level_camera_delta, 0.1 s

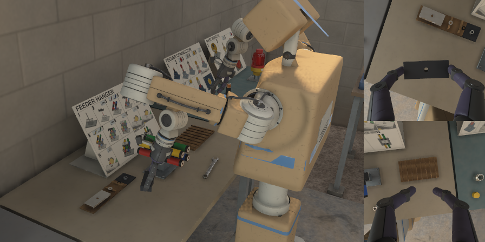R 174 651 1692, -27 94 21, 61 0 79, 34, tips 0 -26 146, 0 25 146. L -81 753 1148, -32 95 3, 9 0 100, 86, tips 0 55 146, 0 -47 147. Base. Camera 894, 2 43 90, 100 -4 0

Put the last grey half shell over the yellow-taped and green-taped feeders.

R500500500500500500499t500500500i500499500 L478457506500510500485t500482500i500527497 B500500500
